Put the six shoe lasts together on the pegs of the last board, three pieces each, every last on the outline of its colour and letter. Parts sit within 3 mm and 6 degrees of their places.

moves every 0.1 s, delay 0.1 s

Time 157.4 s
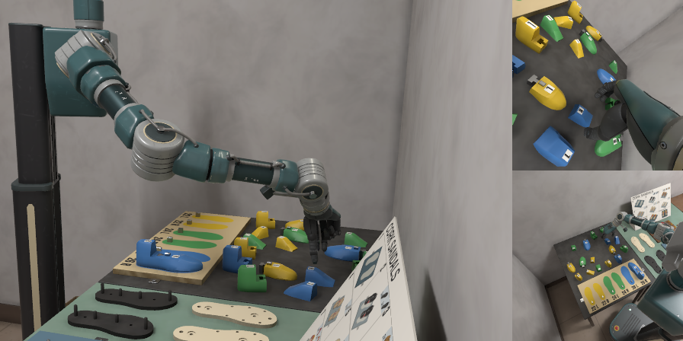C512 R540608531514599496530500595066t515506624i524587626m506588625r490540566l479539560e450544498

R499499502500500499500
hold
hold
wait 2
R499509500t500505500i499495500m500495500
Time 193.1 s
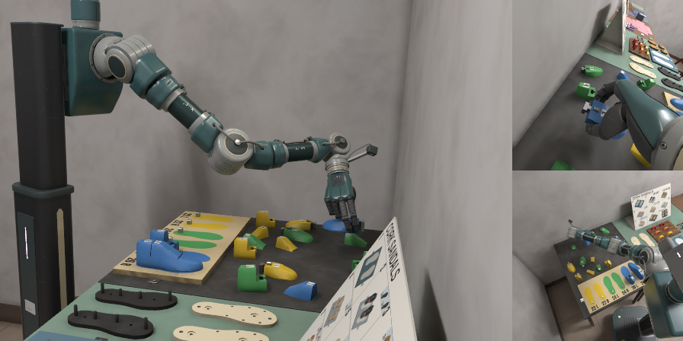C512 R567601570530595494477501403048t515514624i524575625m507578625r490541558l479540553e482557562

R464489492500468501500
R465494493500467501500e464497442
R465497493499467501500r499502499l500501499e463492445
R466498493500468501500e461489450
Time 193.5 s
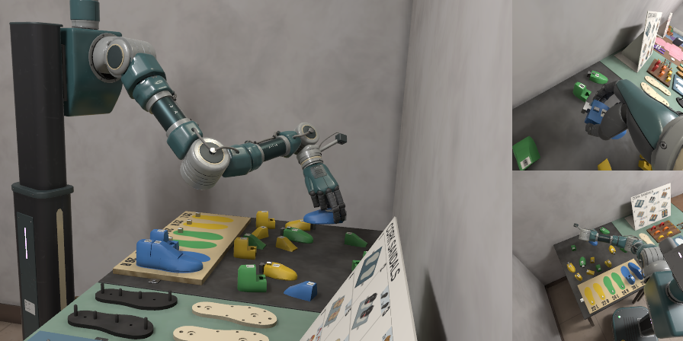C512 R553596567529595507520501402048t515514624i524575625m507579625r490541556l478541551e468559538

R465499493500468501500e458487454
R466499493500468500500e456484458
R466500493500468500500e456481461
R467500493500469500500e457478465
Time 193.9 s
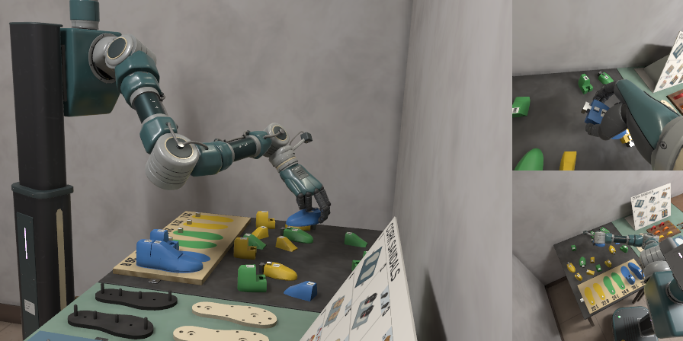C512 R539595565523596518562500421048t515514624i524575625m507578625r490543556l478542550e451553518

R468500494500471501500e459478471
R472499495500474500500e461485481
R477499496500478500500e465493489
R482499497500483500500e473497494
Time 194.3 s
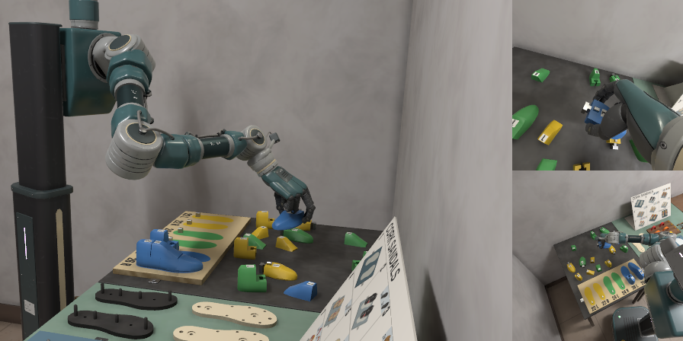C512 R526595562513596526588500453048t515514624i524575625m507578625r490543556l478542550e435545506

R487499498500487500500e482497496
R492500499500492500500e489498498
R496500500
hold
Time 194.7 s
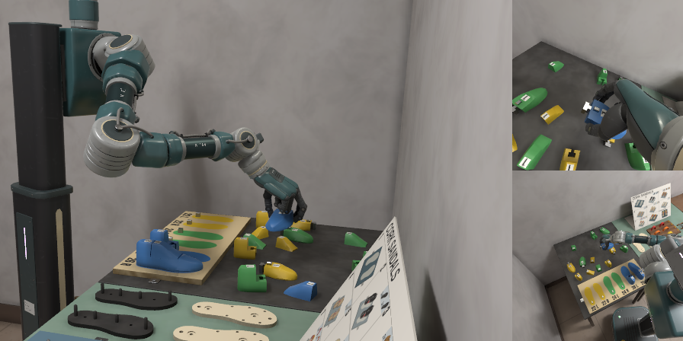C512 R521595561508596528596500471048t515514624i524575625m507578625r490543556l478542550e426544504

hold
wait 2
R500500502
R500501502
R500501502
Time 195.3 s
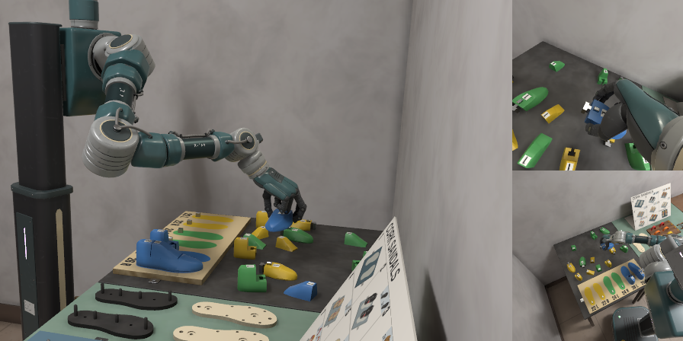C512 R520595561508596528596500472048t515514624i524575625m507578625r490543556l478542550e425545505

hold
hold
B499501500
B497508500
B494522501
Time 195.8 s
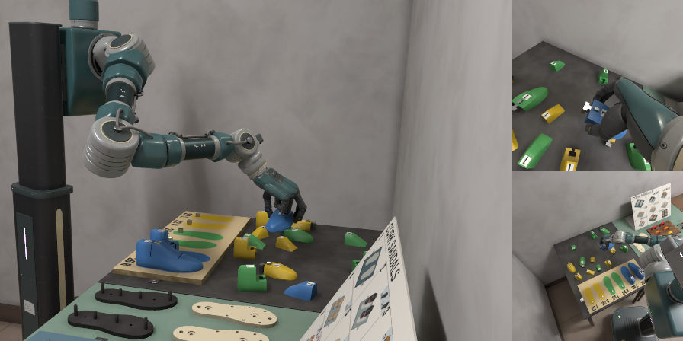C512 R521596561508596528596500472048t515514624i524575625m507578625r490543556l478542550e425545505

B490535502
B488541502
B490534502
B495519501
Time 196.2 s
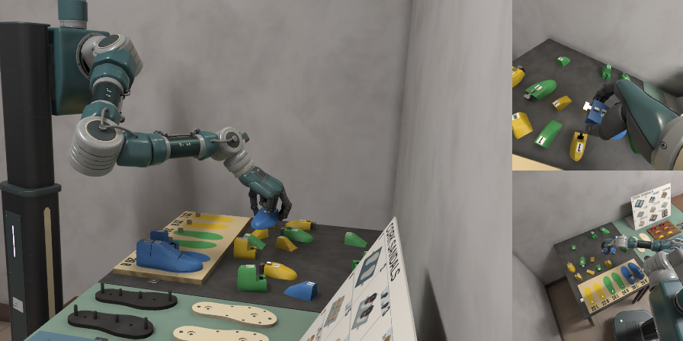C512 R509595566508596528596500472048t515514624i524575625m507578625r490543556l478542550e414545509

hold
hold
hold
hold
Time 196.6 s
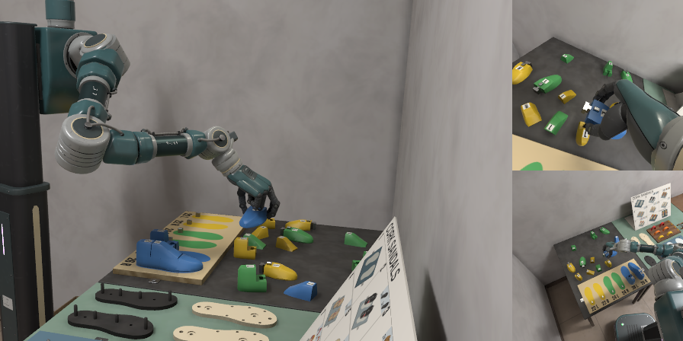C512 R505596568508596528596500472048t515514624i524575625m507578625r490543556l478542550e410545511

hold
hold
hold
hold
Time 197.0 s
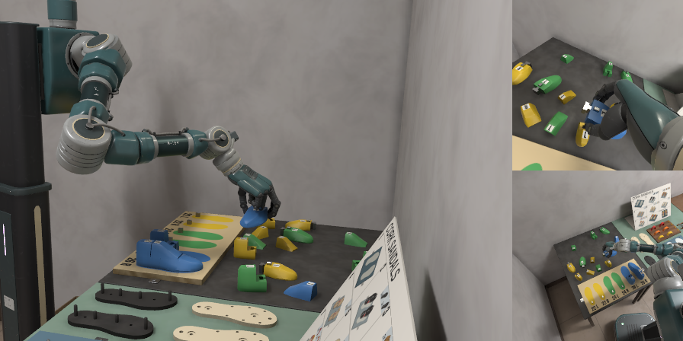C512 R504595568508596528596500472048t515514624i524575625m507578625r490543556l478542550e410545511

hold
hold
R493499500500494500500e493499499
R487499499500488500500e485497497
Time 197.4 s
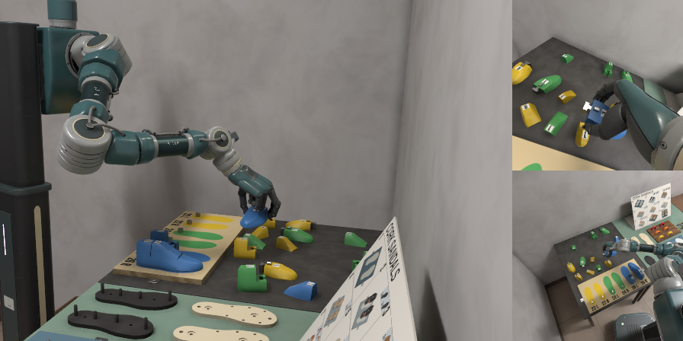C512 R505595568508596528596500473048t515514624i524575625m507578625r490543556l478542550e410545511

R479499496499481500500e479491494
R474500496499476500500e478484492
R469500495500470500500e478478490
R466500495500467500500e480477490
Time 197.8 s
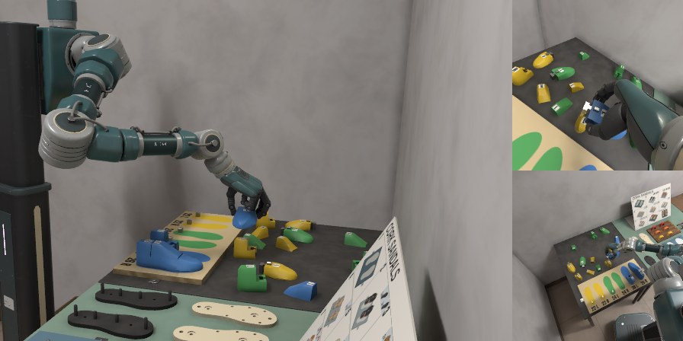C512 R495596566500596528600500501048t515514624i524575625m507578625r490543556l478542550e402542509

R465499494499465500500e482482493
R465499495499465500500e483494499
R465499496500465500500e483508506
R464500496500464500500e484519512
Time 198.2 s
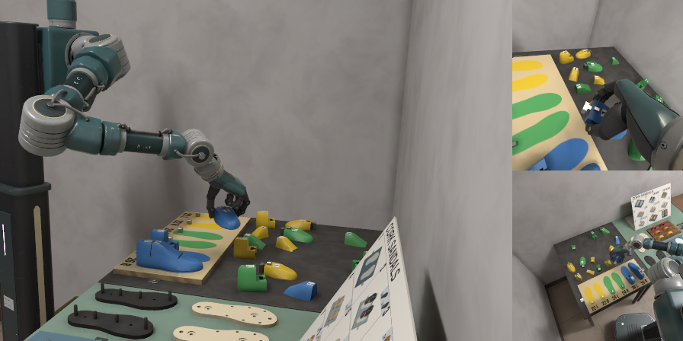C512 R481596563488596523588500547048t515514624i524575625m507578625r490543556l478542550e393535506

R463501496500464500500e487525516
R463503496500464500500e491527517
R464509496500465500500e495529519
R466515496500467500500e498530521
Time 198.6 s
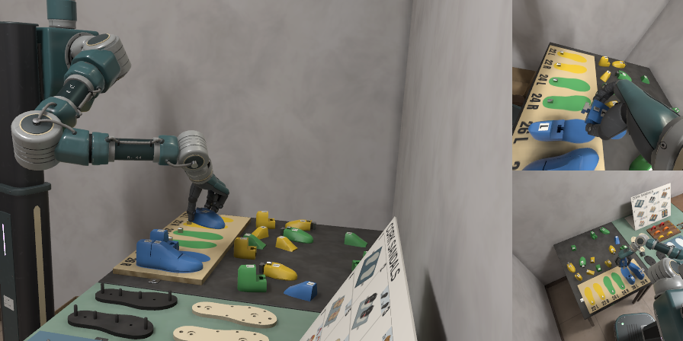C512 R466596560480597515555499584048t515514624i524575625m507578625r490543556l478542550e386544512

R473523498500474501500e500526519
R481527499499482501500e503517512
R490525499499490501500
R496519500
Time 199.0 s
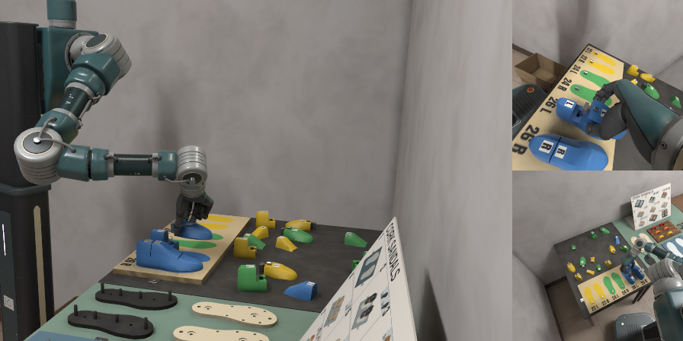C512 R456606559476597507525499597048t515514624i524575625m507578625r490543556l478542550e385553519

R499510501
hold
hold
hold
hold
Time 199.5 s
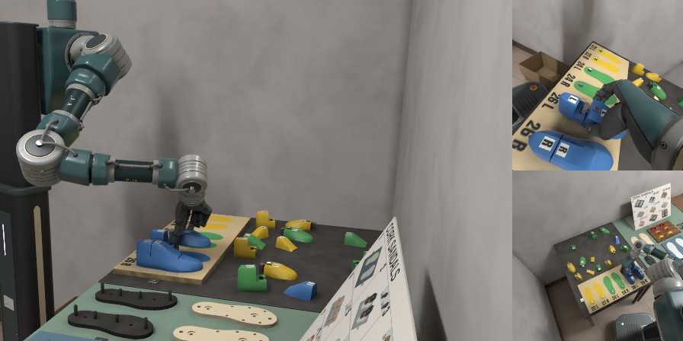C512 R456610559475597507524499597048t515514624i524575625m507578625r490543556l478542550e385555520

hold
hold
R501499501
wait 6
R499500502
R499501503500501499500
R499503504500502499500
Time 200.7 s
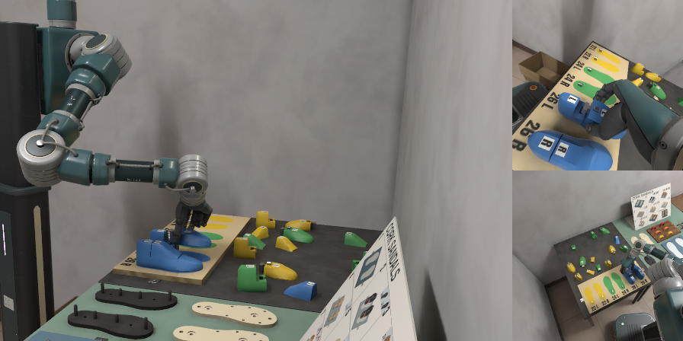C512 R456610559475597507524499597048t515514624i524575625m507578625r490543556l478542550e385555520

R499504503
R500505502
R500506501
R500506501
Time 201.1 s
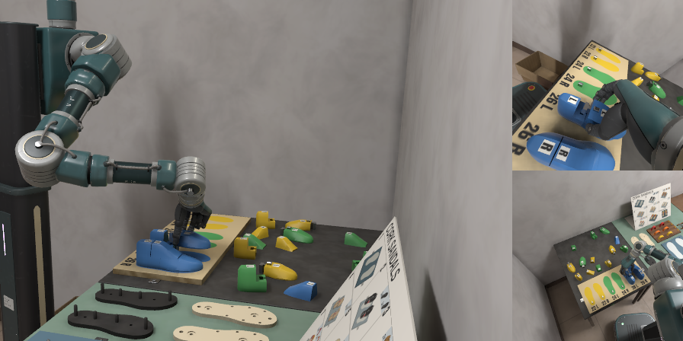C512 R456611559476597507525499597048t515514624i524575625m507578625r490543556l478542550e384555521

R499506501
R499506501
R500505501
R500505501
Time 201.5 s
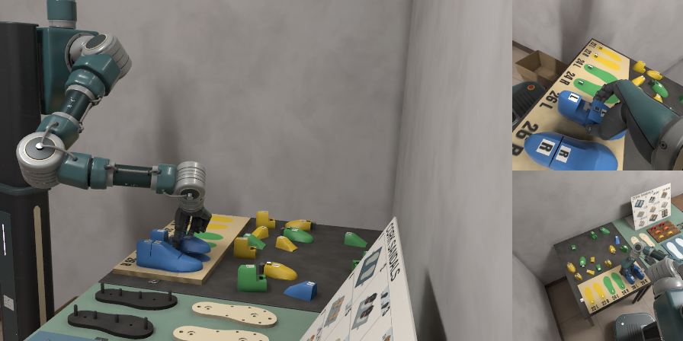C512 R455614559476597507525499597048t515514624i524575625m507578625r490543556l478542550e385556521

R500505501
R499506502
R499506502
R499506502
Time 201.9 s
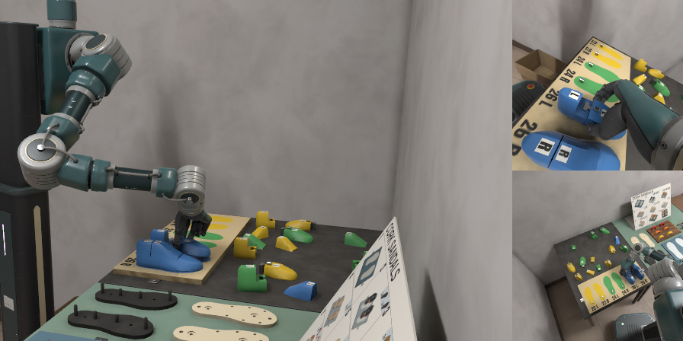C512 R456617559476597507525499597048t515514624i524575625m507578625r490543556l478542550e385557522

R500505501
R500505501
R500504501
hold
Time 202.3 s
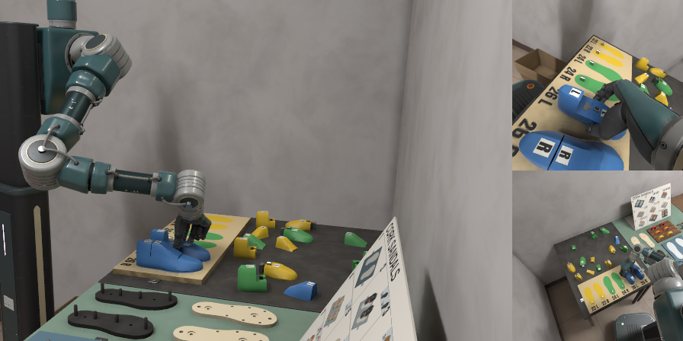C512 R455619560476597507525499597048t515514624i524575625m507578625r490543556l478542550e385558523

hold
Rt501515498i499492499m500492498
R500500501t500500501i500499500m500499500
Rt500499500i500501500m500501500
R499498501t500499500i500502500m500502500
R499490501t500499499i500503500m500502500
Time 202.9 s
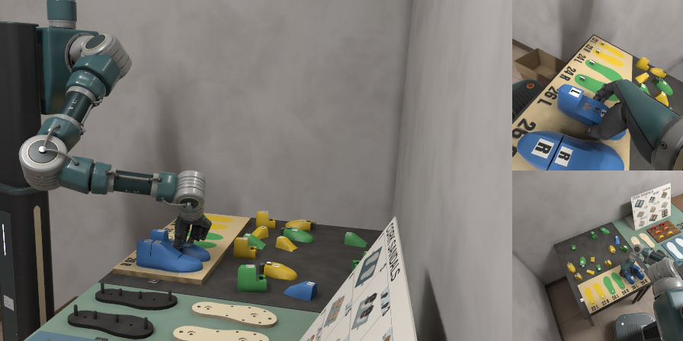C512 R456619560476597507525499597052t516511625i524576625m507580625r490543556l478542550e385558523

R500480501t500498500i500503500m500503500
R501468501500501500500t500494500i500509500m500508500r500498504l500499503
R502460499500504500500i500509500r500499504
R510461494500514500500m499504500r500498507l501498506
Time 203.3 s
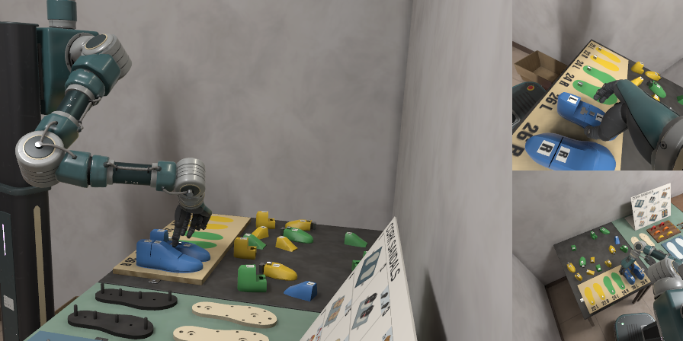C512 R456610559477597508527499596062t516508624i524583625m507586625r490542558l478541552e384555521

R519467489500526501500i499502500r500500504l501499503
R524477485500533501500t499500500r500500503l501498503
R525486484500534500500r500500502l501499503
R525494484500534500500r500500502e492511513
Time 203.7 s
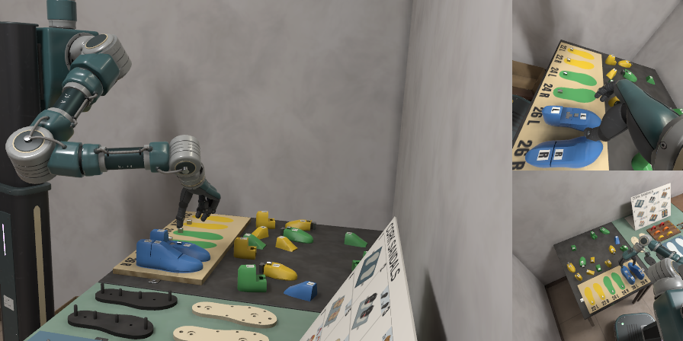C512 R463598554480597516559499581067t515505624i524587625m506588625r490541563l479539557e381553520

R525497484500535500500r500500502l500500502
R525499484500535500500
R525500484500535500500r500499501
R525501485500535500500r500499501
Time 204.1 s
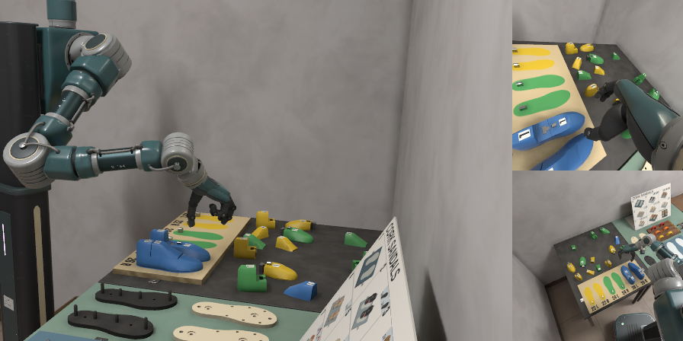C512 R474596548489596524590499543067t515506624i523587625m506588625r490541565l479539559e378557525

R525500485499535500500
R525500485499534500500e508520520
R524500485500535500500e513523523
R524501485500535500500e517525525
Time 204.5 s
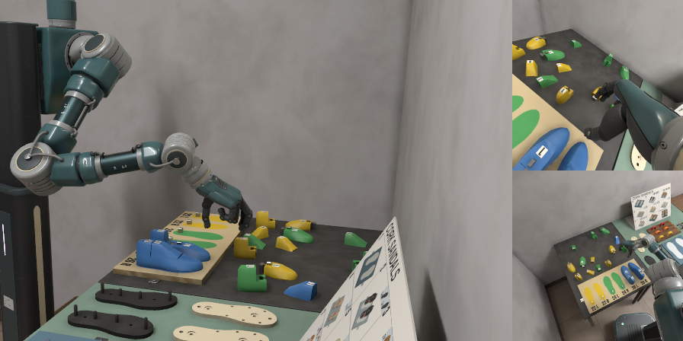C512 R485596541501596527600500496067t515506624i523587625m506588625r490540566l478539559e379563531

R525500485499535500500
R526500486499535500500
R525500486499535500500
R525500486499535500500
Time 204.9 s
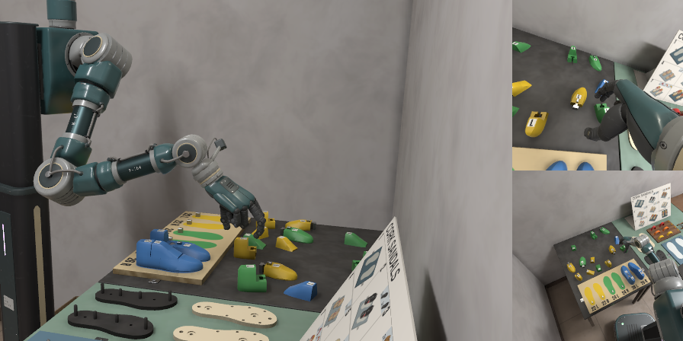C512 R496596534514596525586501449067t515506624i523587625m506588625r490540566l479539559e387573542

R525499486499535500500
R525500487499535500500
R525500486499535500500
R526500486499535500500
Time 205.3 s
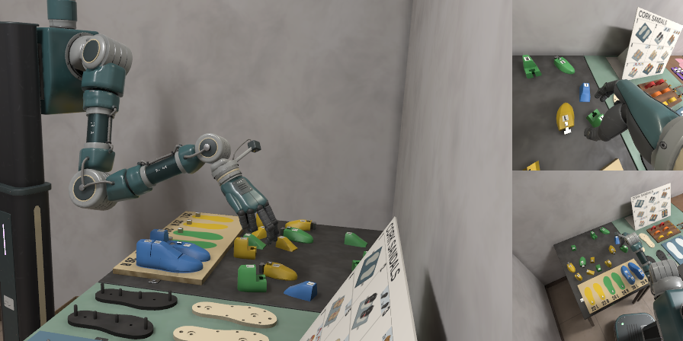C512 R506597528525596515551501414067t515506624i523587625m506588625r490540566l479539559e402581554

R526499486499535500500
R526499487499535500500
R526499487499534500500e555489515
R525499487499534500500e555484511
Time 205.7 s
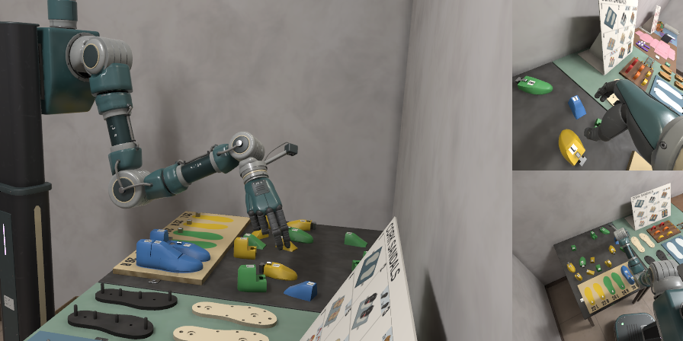C512 R517597522529596502505501400067t515506624i523587625m506588625r490540566l479539559e423582564

R524498487499532500500e553480508
R520498488500528500500
R517498490500523499500
R512499493500517499500
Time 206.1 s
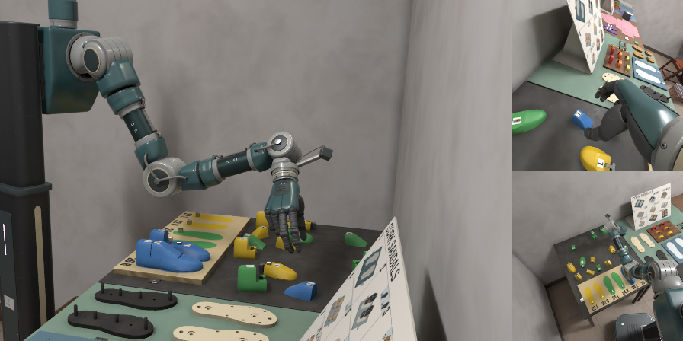C512 R527597516528596490463501407067t515506624i523587625m506588625r490540566l479539559e443575568

R508499496499512500500
hold
R500499499500502500500
hold
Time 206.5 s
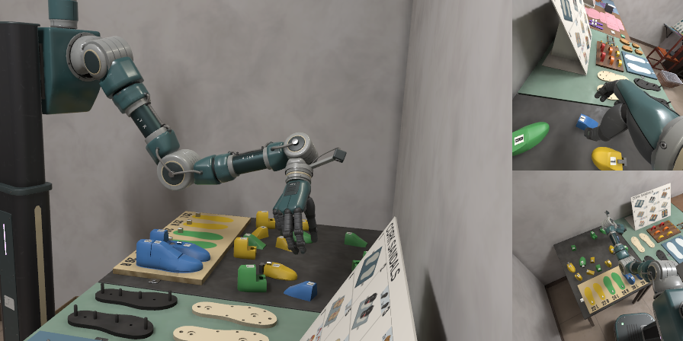C512 R530597514526595485450500414067t515506624i523587625m506588625r490540566l479539559e452569569

hold
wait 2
R498499499
R497499499
hold
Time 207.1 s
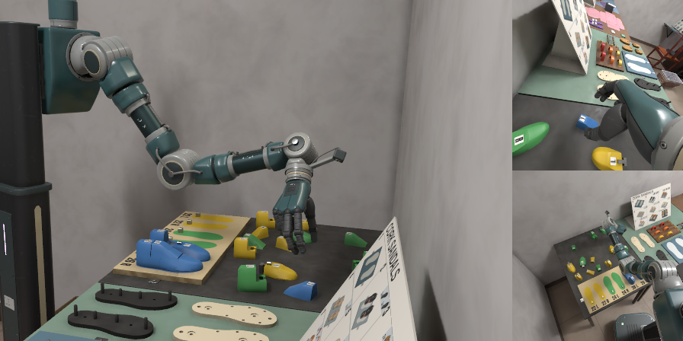C512 R530597514526595486450501414067t515506624i523587625m506588625r490540566l479539559e452569569

hold
hold
R499497500
R499491500e502490498
R499482500e502481498
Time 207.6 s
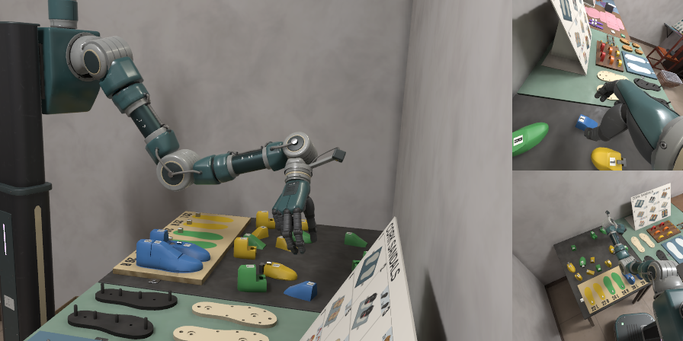C512 R530596514526595486450501414067t515506624i523587625m506588625r490540566l479539559e452569569

R499474500e502475499
R498472500e503475499
R498473500e503476499
R499477500e502477499
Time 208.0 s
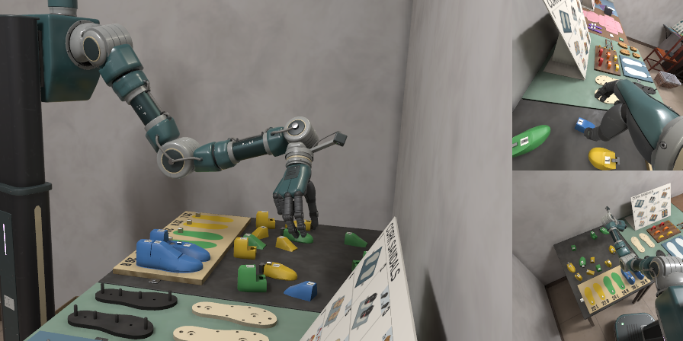C512 R530586514526595486450501413067t515506624i523587625m506588625r490540566l479539559e452561569

R499482500e501478499
R499489500e501482499
hold
hold
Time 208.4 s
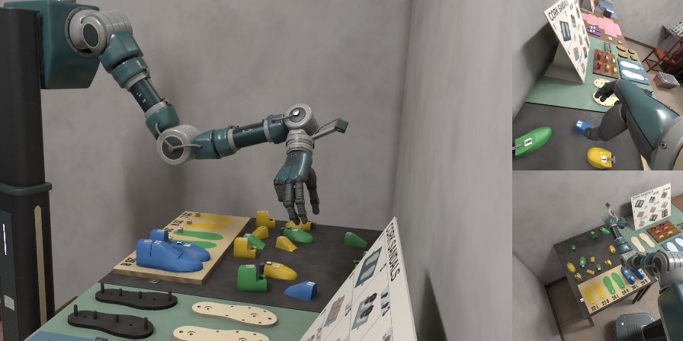C512 R530580514526595486450501414067t515506624i523587625m506588625r490540566l479539559e452553569

hold
hold
R498506500
R498515500
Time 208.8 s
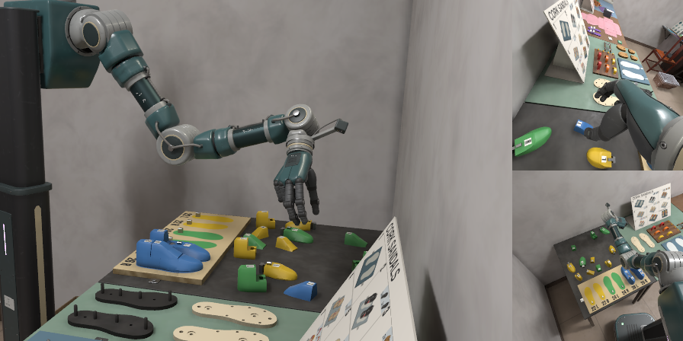C512 R530580514526595486450501414067t515506624i523587625m506588625r490540566l479539559e452553569

R498526500
R498531500
R498537500
R498538499
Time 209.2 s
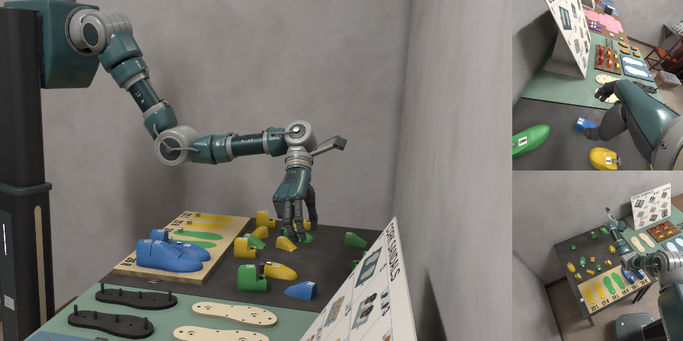C512 R530591514526596486450501414067t515506624i523587625m506588625r490540566l479539559e451554570

R498535499
R498529500
R498521500
R498514500
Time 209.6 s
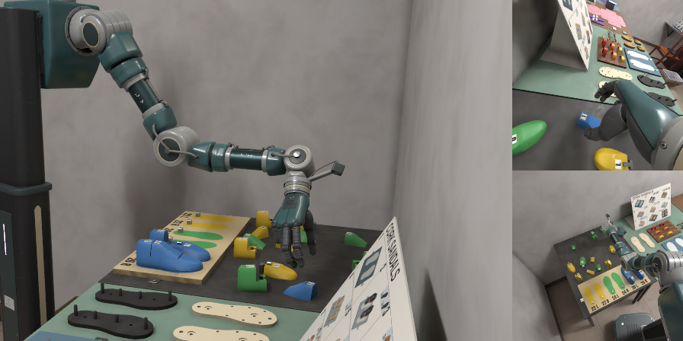C512 R530605514526596486450501414067t515506624i523587625m506588625r490540566l479539559e450555570

R499506500
R499501500
hold
hold
R499510501500500499500t500506500i500495500m500495500
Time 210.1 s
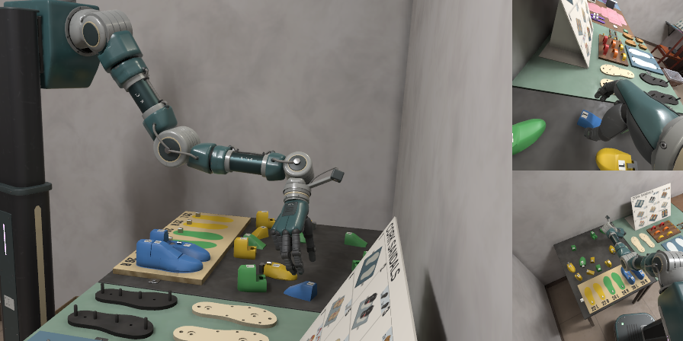C512 R530608514526595486450501414067t515506624i523587625m506588625r490540566l479539559e450554570

R499521501t500510500
R499528500t500505500i500495500m500495500
R499527500t500504500i500495500m500495500
R499523500t500499500i500499500m500498500
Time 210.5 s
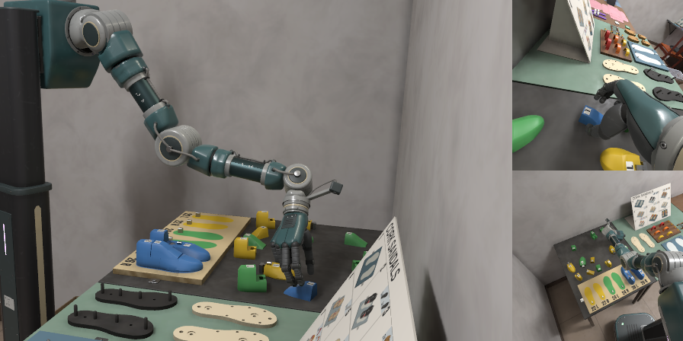C512 R530617514527595486450501414054t515513624i523582625m506582625r490540566l479539559e451554569

R498517500t501507499i500497500m500497499r500500499
R499507500t500501500m500498500r500500501
R498502501t500504500i500497500m500497500r501500500
Rt501512499i500493499m500492499r500500498l500501498
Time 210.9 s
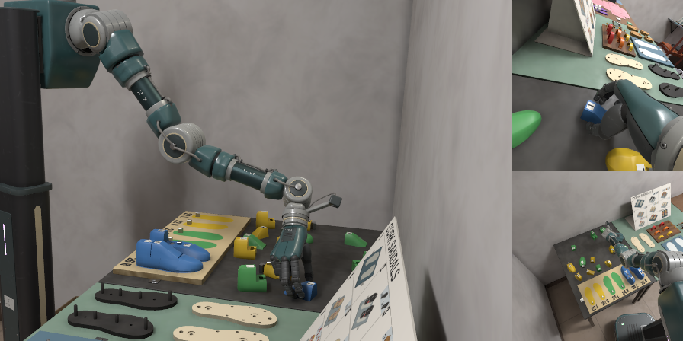C512 R530623514527595486450501414047t515516624i523578625m506579625r490540566l479539559e453552568

Rt500499500i500499500m500499500r499500500l500500501
Rt500499500i500499500m500499500r500500501l500500501
Rt499502501i500497501m500496501
Rt500504500m500496500
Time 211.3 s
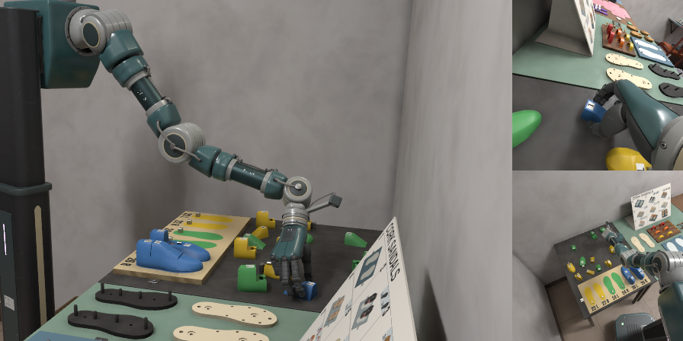C512 R530623514527595486450501414042t515518624i523575625m506576625r490540566l478539560e453552568

Rt500505500i500495500m500495500
Rt500501500i500494500m500499500
Ri500494500
Rt500503499i500498499m500498499
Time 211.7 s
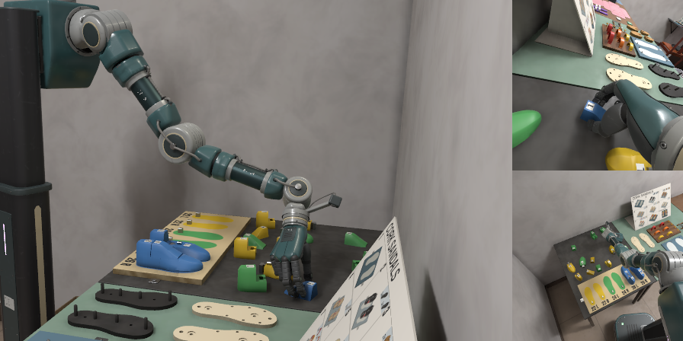C512 R530623514527595486450501414034t515522625i524570626m506572626r490540566l478539560e453552568

Rt501512497i500496498m500495498r500500498l501500498
Rt502520495i499493497m500492497r500500497
Rt502521495i499491498m500491498l501501497
R498497500m500491497r500500497
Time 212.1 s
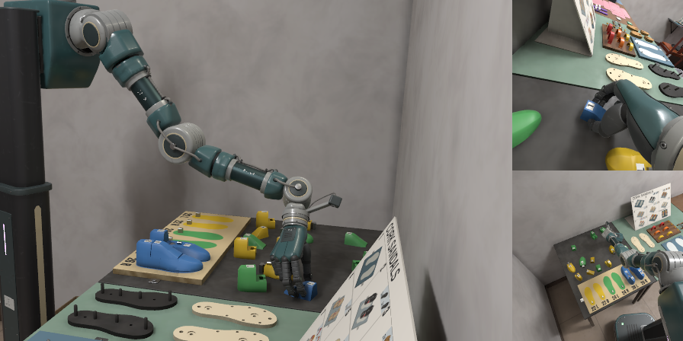C512 R530623514527595486450501414031t515524624i524569625m506571625r491540564l479539558e453552568

R498489500i499490498r500500497l501500497
R498479500500499500500t501518495m500490497l500500498
R496467502500496500500r499500497l500500498
R492461504500491500500l500500498
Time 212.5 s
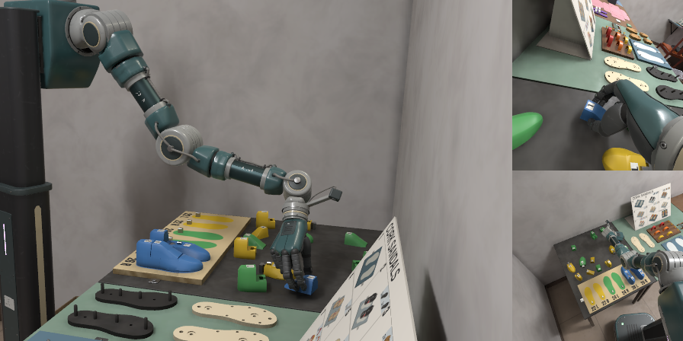C512 R530618514527595486451501413030t515524624i524569625m506571625r491540561l479540555e452553569

R483465508500481500500r500500497l500501498
R476473512500471500500e446525495
R471484515500466500500e438522489
R472490515500465500500t502519495r500501498l500501498e439515484
